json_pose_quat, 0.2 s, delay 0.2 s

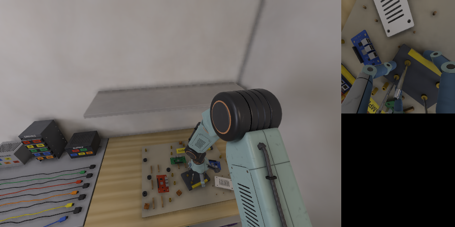R 454 -53 36, 8 -30 -95, -26 91 -31, 79, tips 0 -13 147, 54 34 146, -56 33 146. Base. Camera 56 195 734, 81 -14 -56, -17 -99 0
{"arm": {"position": [0.454, -0.053, 0.036], "rotation": [0.020, -0.137, 0.978, -0.155], "gripper": 0.079, "thumb": [0.000, -0.013, 0.147], "index": [0.054, 0.034, 0.146], "middle": [-0.056, 0.033, 0.146]}, "base": [0.000, 0.000, 0.000]}

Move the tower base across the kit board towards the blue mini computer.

{"arm": {"position": [0.454, -0.053, 0.038], "rotation": [0.021, -0.132, 0.979, -0.152], "gripper": 0.139, "thumb": [0.000, -0.070, 0.148], "index": [0.071, 0.042, 0.147], "middle": [-0.072, 0.042, 0.147]}}
